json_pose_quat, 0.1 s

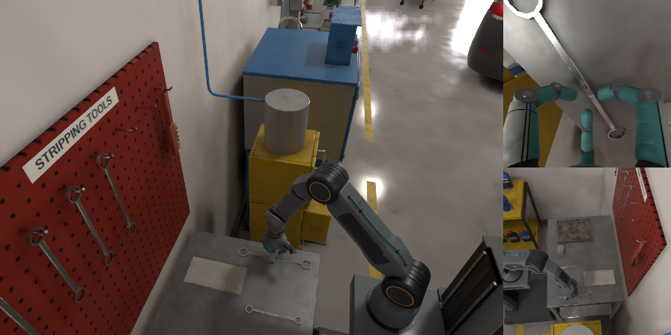R 493 -183 23, 0 0 -100, 87 50 1, 34, tips 0 -25 132, 22 13 132, -21 13 133. Camera 395 628 1233, 17 -73 -66, -97 -23 0
{"arm": {"position": [0.493, -0.183, 0.023], "rotation": [0.001, 0.499, 0.866, 0.003], "gripper": 0.034, "thumb": [0.000, -0.025, 0.132], "index": [0.022, 0.013, 0.132], "middle": [-0.021, 0.013, 0.133]}}

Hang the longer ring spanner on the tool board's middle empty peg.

{"arm": {"position": [0.493, -0.183, 0.020], "middle": [-0.021, 0.013, 0.132]}}
